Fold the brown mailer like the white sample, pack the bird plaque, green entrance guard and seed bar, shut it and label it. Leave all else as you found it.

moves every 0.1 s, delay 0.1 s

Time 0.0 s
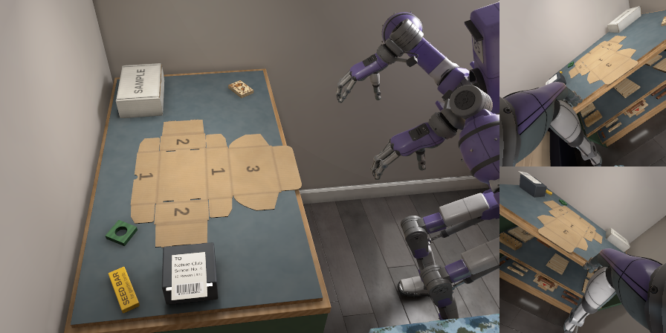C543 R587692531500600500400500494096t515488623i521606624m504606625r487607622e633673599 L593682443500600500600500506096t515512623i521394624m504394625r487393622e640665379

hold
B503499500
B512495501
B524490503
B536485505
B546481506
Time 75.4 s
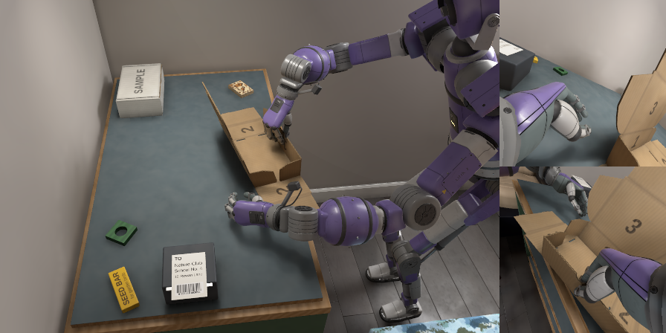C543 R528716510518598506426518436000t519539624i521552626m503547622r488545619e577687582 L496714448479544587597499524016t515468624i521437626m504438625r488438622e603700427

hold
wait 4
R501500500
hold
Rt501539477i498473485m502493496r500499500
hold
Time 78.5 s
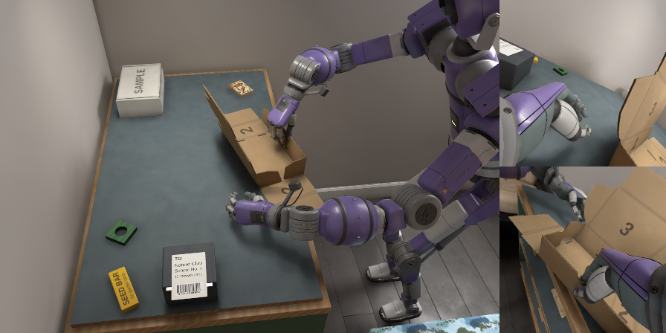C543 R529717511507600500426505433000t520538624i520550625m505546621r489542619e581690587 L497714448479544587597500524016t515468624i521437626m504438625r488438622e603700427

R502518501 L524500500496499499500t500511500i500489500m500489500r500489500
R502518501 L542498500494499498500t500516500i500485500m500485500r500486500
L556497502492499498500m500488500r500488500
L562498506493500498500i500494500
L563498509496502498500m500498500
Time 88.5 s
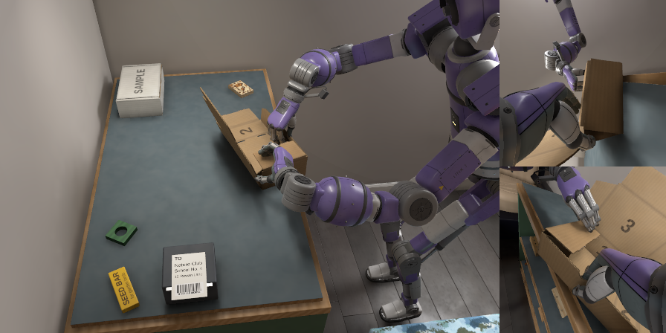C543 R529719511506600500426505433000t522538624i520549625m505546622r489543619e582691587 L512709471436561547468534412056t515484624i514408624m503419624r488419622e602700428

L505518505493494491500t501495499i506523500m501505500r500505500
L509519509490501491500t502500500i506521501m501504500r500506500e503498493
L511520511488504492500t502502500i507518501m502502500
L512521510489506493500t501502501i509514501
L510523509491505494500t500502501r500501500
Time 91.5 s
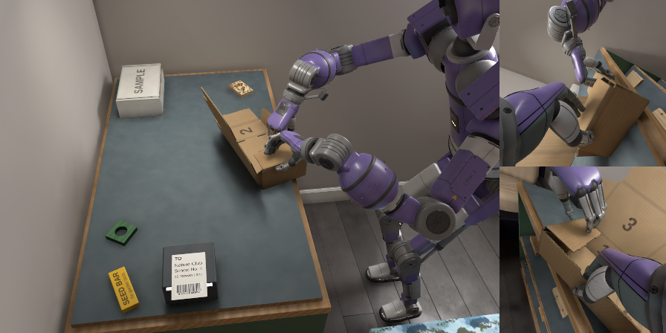C543 R529721511507600500426505433000t523538624i520549625m505546622r489543619e582692587 L521706476443581511524529408041t516480624i519421625m504428625r488431622e612705422

R500518501 L500517502495499495500
L502527506491497491500
L503532506490494489500
R500519500 L503532505492491489500
L502535503494492490500
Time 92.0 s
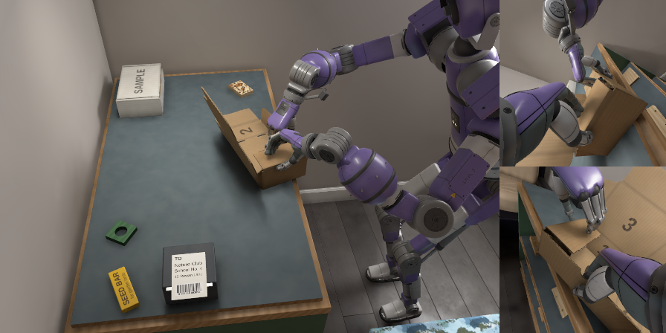C543 R529721511506600500426505433000t522539624i520549625m505546622r489543619e582692587 L522707477446584503530523408040t515479624i515420624m504428625r488432622e610704423

L501540500495495491500t501497500
R496503500500500499500 L495503500500500499500
L494502500499501499500t501496500i507513501
Lt500496499m501502500
Lt500496499r500501500
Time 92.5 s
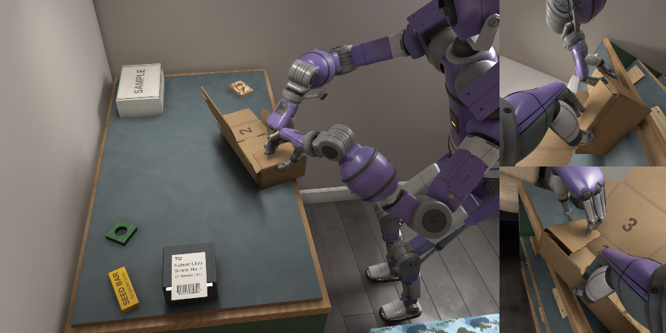C543 R528720511507600500426505433000t523539624i520550625m505546622r489543619e582692587 L521706477446584502537525411039t515479624i519423625m504428625r488432622e610705423

R499504500 Lt500495499
Lm500501500r500501500
Li502509499
R499505500
R499508500
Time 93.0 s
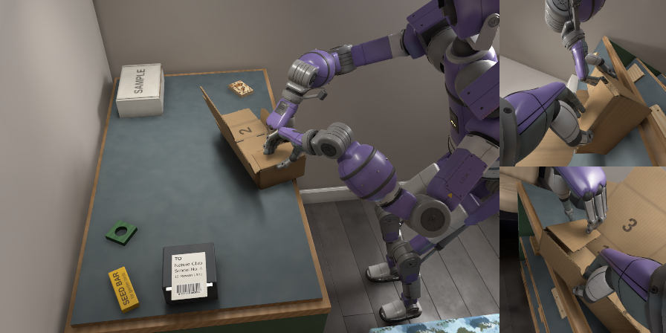C543 R528720511507600500426505433000t523539624i520550625m505546622r489543619e582692587 L521705477447585500538524410037t515479624i519424626m504429625r488433622e610704423

R499511500
R499514500
R499516500
R499518500
R499520500 Lr500501500
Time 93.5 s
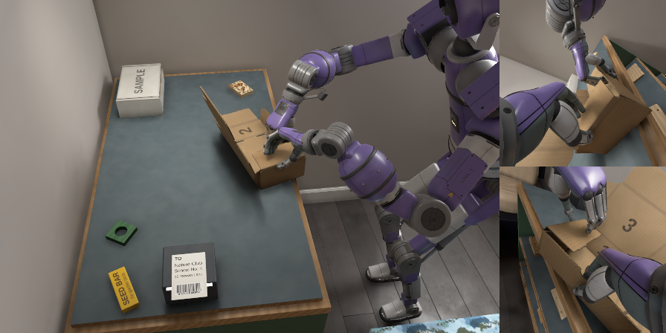C543 R528721511506600499426504433000t523539624i520550625m505546621r489543619e582692587 L521705477447585500538523410037t515479624i519424626m504430625r488433622e610704424

hold
R500520501 Li502509499
hold
hold
R499520500 L500509500503506500500t501497500i501508499m500499500r500499500
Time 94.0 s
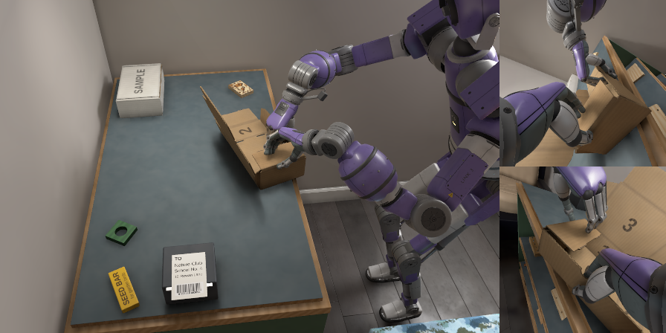C543 R528721511506600499426503433000t523539624i520549625m505546621r489543619e582692587 L521705477447585500538524410037t515479624i519424625m504430625r488434622e610704423

L499509498507512502500t500503501i501501500m500494501r499491500
R500520500 L497509495512517505500t500510501i502492500m500487501r500484500
R500519501 L495508494516521507500t501513500i502489500m500486500
L493506492517521509500i502489500r500488499
R500520501 L489503491516517510500i502493500m500496500
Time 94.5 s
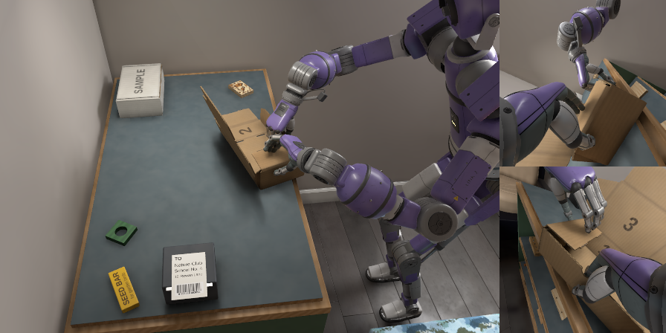C543 R528722511506600499426504433000t523539624i520549625m505546621r489543619e583692587 L520707476443576531510544411059t515490625i520416625m504416625r488419622e613706422

L484503490513508511500i502496500r500496500
R500520501 L480504488509500512500
L477505487506495513500t499499500i501500500
R500520501 L476505488504495512500i500502500
L478505492504500510500
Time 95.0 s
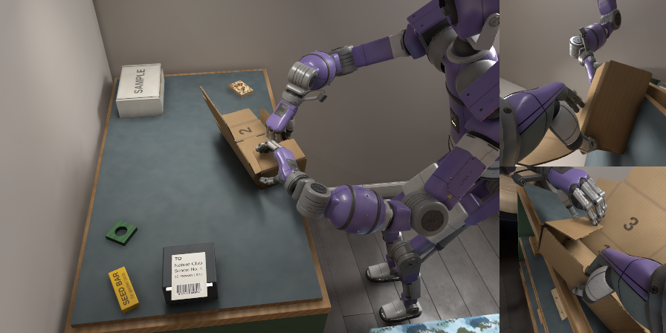C543 R528722511506600499426504433000t523539624i520549625m505546621r489543619e583693587 L511707471431554548491560420066t515493624i522410625m504414625r488413622e610708428

R500520501 L482504496504507508500i500503500
R500520501 L488504500503513505500i500503500
R500520501 L493503504502518502500i499503500
L496502505501517500500
R500520501 L497502503500513499500
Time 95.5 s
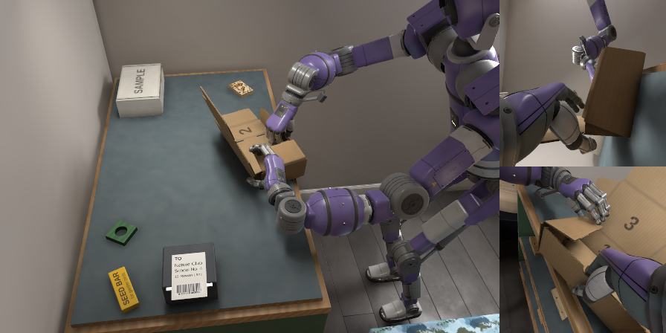C543 R528722511506600499426504433000t523539624i520549625m505546621r489543619e583693587 L506707471438543566468563429064t515493624i521414625m504414625r488413622e597699435

L497503501i500501500
hold
R500520501 L498503499500500499500
L498503499
hold
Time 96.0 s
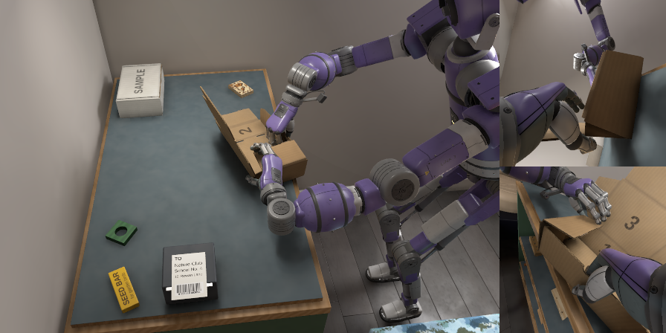C543 R528723511506600499426504433000t524539624i520549625m505546621r489543619e583693587 L506707472444543571463563432064t515493624i521414625m504414625r488413622e589689437

hold
R499507500501500500500t498524490i499487494m500498499 Li501500500
R500511500t500502500i500499500m500499500
R499509500501501499500t500499500i501501500m500501500r500501500
R500502501t500499499i502502500m500502500r500502500
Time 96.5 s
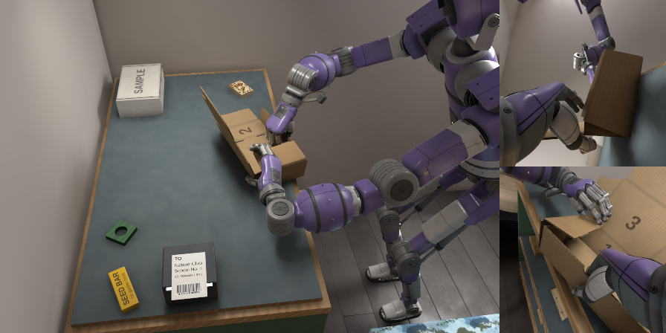C543 R527723510506600499426504433000t525536625i519549625m505546621r489543619e583693587 L505708472444543570463563432064t515493624i521414625m504414625r488413622e589689437

R501500500t499500499i501503500m500503500r500503500
R501498500t499500499i500504500m500503500r500503500
R501495500t496496500i500510500m500509502r500512501 Li500500501
R501492500500501501500t492495500i500510500m500510503r499510501
R502490501499505501500t490496500i500506501m499508503r499510502 Li499500500
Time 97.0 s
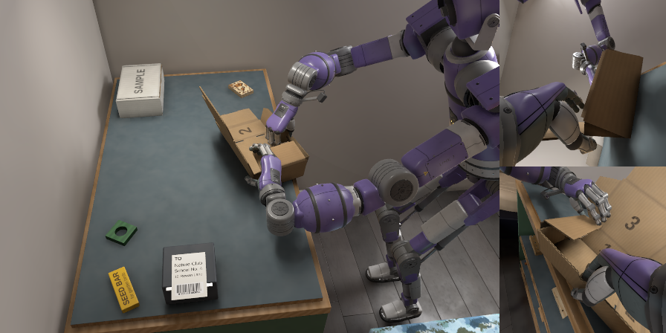C543 R528722511507600500426505433008t522533624i520557624m505553623r489551620e582693587 L505708472444543570463563432064t515493624i521414626m504414625r488413622e589689437

R504489501498509502500t494499500m499505502r499507502
R504490501498514503500t496501500r499505501
R503491501498517504500t499501500i501499500
R503493501498515504500t500501500m500501500
R502496500498511503500t501502500r500501500 Li501500500
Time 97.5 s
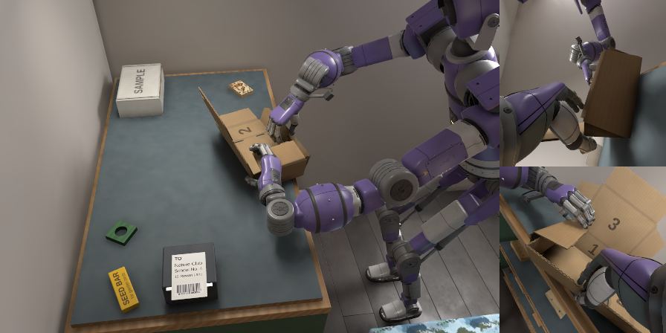C543 R529716511500600496413498452015t514530624i521561625m504560625r487561621e583693588 L505708472444543570463563432064t515493624i520414625m504414625r488413622e589689437

R501499500499506501500
R500500500t501502500
R500500500500500500500t502502500
hold
Rt501501500i500497500m500498500r500497500
Ri500495500m500495500r500495500
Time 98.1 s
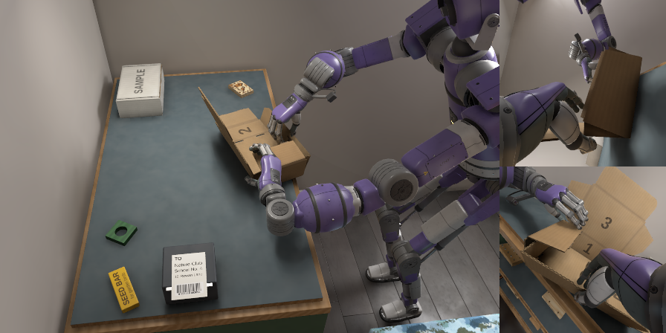C543 R530715511498600494409496458014t515531625i521560625m504561625r487561621e584694588 L505708472444543570463563432064t515493624i521414625m504414625r488413622e589689437

Ri500495500r500495500
Ri500494500m500495500r500495500
Ri500494500m500495500r500495500
Rm500495500r500495500
Rt500507498i499497498m500500499r500495500
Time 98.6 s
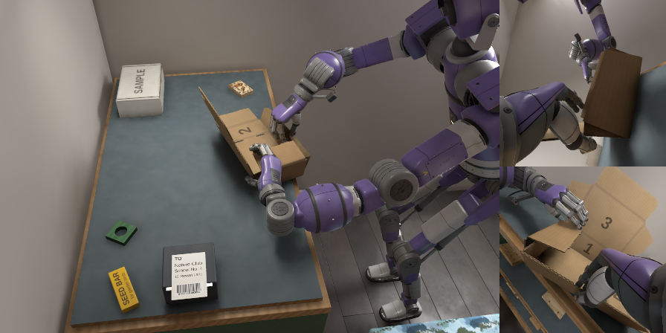C543 R530715511498600494409496458007t515531625i522552626m504553625r487553622e584694588 L505708472444544570463563432064t515493624i521414625m504414625r488413622e589689437

Rt502520493i499491495m500498497
Rt504533486i498485492m501494496 Li500501500
Rt506538479i498479488m501491495r501493497
Rt505536480r502492496
Rt505537480i497477488m500491496r502491496
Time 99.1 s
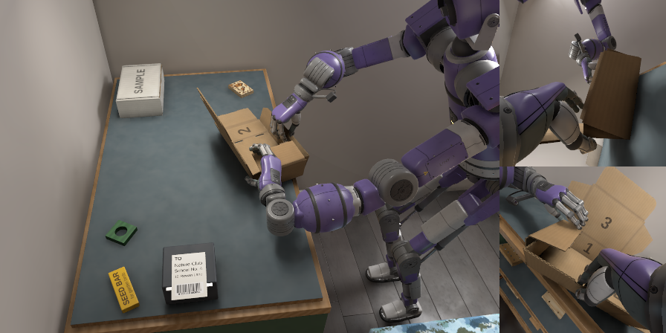C543 R530715511498600494409496458000t515538623i521550624m505550623r487550622e584694588 L505708472444544570463563432064t515493624i521414625m504414625r488413622e589689437

Rt505536480i498477487r502492496
hold
Ri498477487
R500501500
R500503500
R499506500 Li501501500
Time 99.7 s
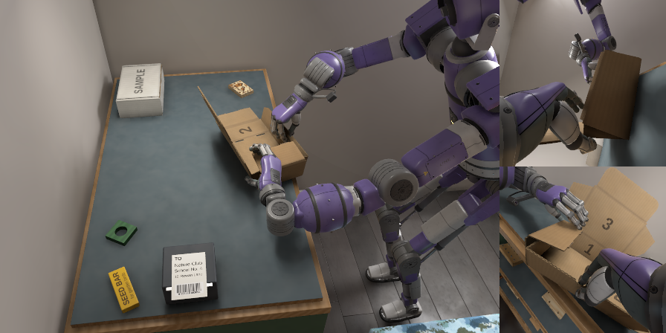C543 R530715511498600494409496458000t515537623i521549624m503549623r488549622e584695588 L505708472444544570463563432064t515493624i521414625m504414625r488413622e589689437

R498508499501500498500
R498510499503500495500
R497512499504500493500
R497514499503501493500
R499516500t506538478i498479488r501496498
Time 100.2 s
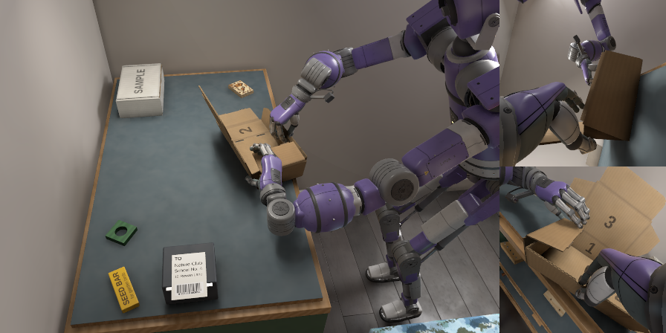C543 R529716511503600496409501458000t515537623i521548624m503549623r488548621e583694586 L506708472444543570463563432064t515493624i521414625m504414625r488413622e589689437

hold
hold
R501516501502500498500 L499501501499501501500i499500500
L501502502499501502500
R501516501501500498500 L503503503499500504500t501500500
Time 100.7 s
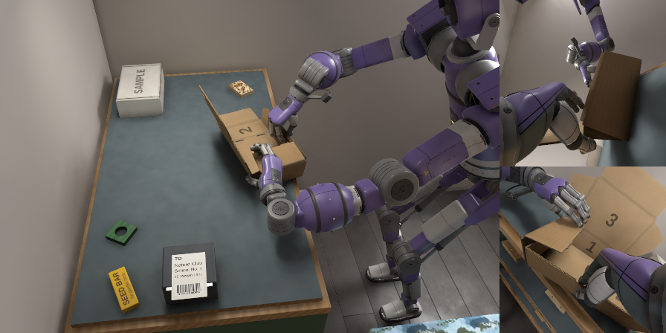C543 R529716510505600498409504458000t515536623i520548624m503548622r488548621e582693584 L506708472444543571462562432064t514493624i521414625m504414625r488413622e589689437

L504503504498500505500
L505502505497500504500i501500500
L506502504497499503500t501499501
L505503503498499503500
L503502502498499502500t502498501
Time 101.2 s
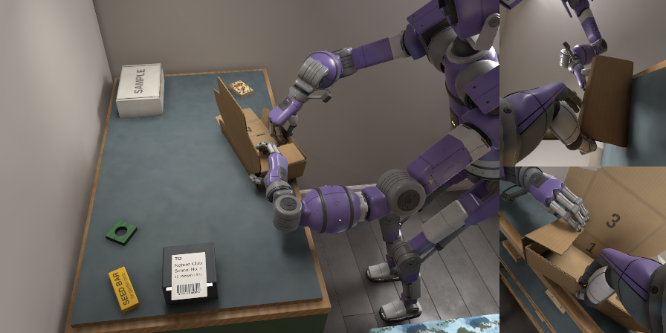C543 R529716510505600498409504458000t515536623i520548624m503548622r488548621e582693584 L509709474440542568458556429065t514494625i521414625m504414625r488413622e595697436

L501501502499499501500t502499500i501501500r500502500
R501516501 Lt502492500i500504500m500502500r500506500
Lt502482499i500509500m500505499
Lt503475498i500513500m500507499
Lt503485499i500508500m500503500
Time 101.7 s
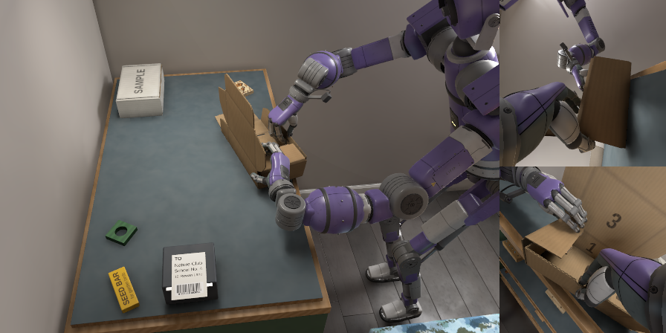C543 R529716510505600498409504458000t515536623i520548624m503548622r488548621e582693584 L510709474439542567458554427054t513487624i521419625m504417625r488418622e597699435

L499502501t503491499i500508499m500507500r500504500
R501516501 Lt503497500m500506500r500509500
L499502501498500500500t503500500i500504500m500504500
L500503502494499501500t503501500i500501500
L501505502490499503500t503501500i500499500m500499500
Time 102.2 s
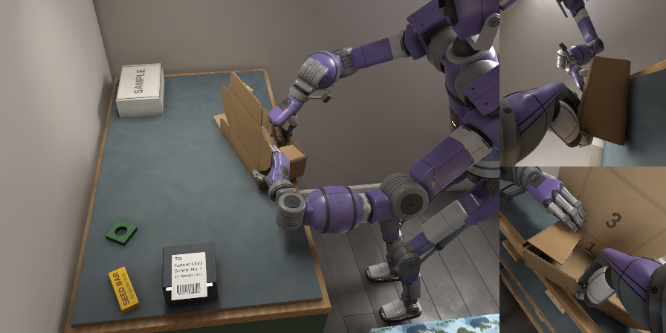C543 R528716510505600498409504458000t515536623i520547624m503548622r488548621e582693584 L510709475438543566458552426041t514481624i521426625m504425625r488427622e597699435

L502507502486500505500t503501500
L502507501483501505500i500498500m500499500
L503507501482504504500t502500500
L502506500483505503500
L501505500486505502500t500499500m500499500
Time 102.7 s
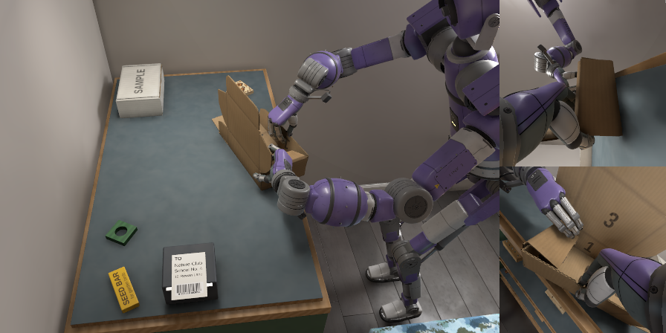C543 R528716510505600498409504458000t514536623i520547624m503549623r488549621e582693584 L511712475436554554451526417047t515486624i520424625m504424625r488428622e599700432

R501517501 L501504500491504501500
hold
hold
L499502497500496499500
L499501494502492497500t501500500i501497500m500498500r500497500
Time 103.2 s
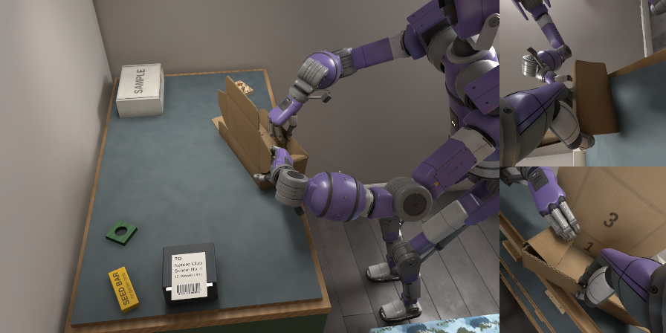C543 R528716510505600498410504458000t514536623i520547623m503549622r488549621e582693584 L512713475437559551448517416048t514486624i520424625m504423625r488428622e598697431

L499501491503487495500t501504501i501493501m500493501r500490500
L498502490504483493500t501507500i501491500m500491500r500486500
L499503492505481492500t500506500i501494500m500492500r500489500
L501502493505481492500i501497500m500496500e520513490
L501502495504485493500i500499500e517509491
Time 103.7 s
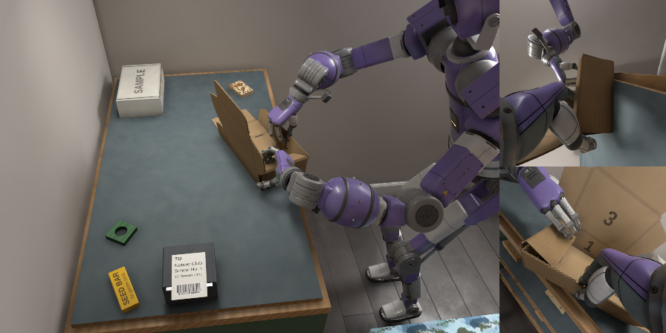C543 R528716510505600498410504458000t514536623i520547623m503549623r488549621e582693584 L512713470432564536476527407065t515493624i521411625m504413625r488414622e606703427

L501503497503489495500i500501500r500499500
L500502499502494497500i500503500
L499502499501498499500
L498502499i500504500
Li500505500
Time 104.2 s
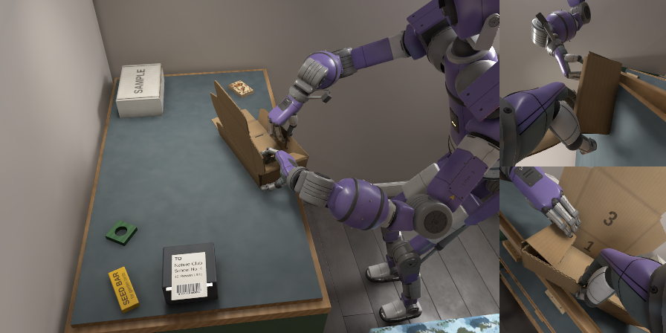C543 R528716510505600498410504458000t514536623i520547623m503549623r488549621e582693584 L513714469431566529491532406068t515494624i521409625m504413625r488412622e611707425

hold
L501502502498502498500i501506501
L505502504497504496500
L509502507495506495500
L512502510494508494500i501504500
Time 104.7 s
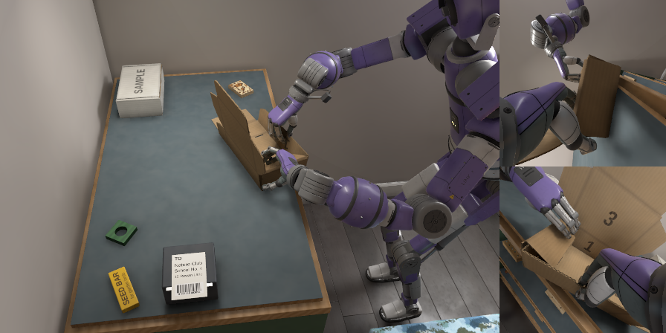C543 R528716510505600498409504458000t514536623i520547623m503549623r488549621e582693584 L515714470435570530489530405066t515494624i520413626m504413625r488412622e610706424

L510502509495507494500i501503500
L507502506496505495500
L503502503
L500502501499501499500i501501500
hold
